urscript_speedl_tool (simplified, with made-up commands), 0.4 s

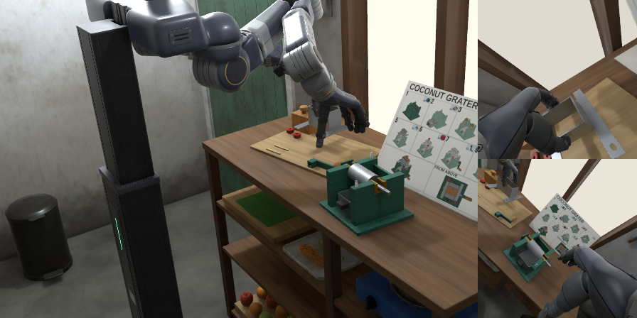R 174 561 1306, -1 100 0, 76 0 65, 96, tips 15 -12 123, 21 106 124, 4 106 125, -13 107 122, -28 104 102. L 215 722 1901, 1 100 0, -80 1 -60, 53, tips 15 -12 125, 24 -79 125, 7 -79 125, -10 -42 56, -22 -42 51. Base. Camera 870, -4 42 91, 99 10 0

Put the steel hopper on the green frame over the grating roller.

right: speedl(in_tool([-0.001, 0.000, 0.000, 0.00, 0.00, 0.00]), a=5)
right: rq_move(0)
right: set_thumb([0.000, 0.000, 0.000])
right: set_index([0.000, 0.000, 0.000])
right: set_middle([0.000, 0.000, 0.000])
right: set_ring([0.000, 0.000, 0.000])
right: set_little([0.000, 0.000, 0.000])
left: speedl(in_tool([0.192, 0.111, -0.065, -0.01, 0.01, 0.12]), a=5)
left: rq_move(155)
left: set_thumb([0.000, 0.000, 0.000])
left: set_index([0.000, 0.000, 0.000])
left: set_middle([0.000, 0.000, 0.000])
left: set_ring([0.000, 0.000, 0.000])
left: set_little([0.000, 0.000, 0.000])
set_base([0.000, 0.000, 0.000])
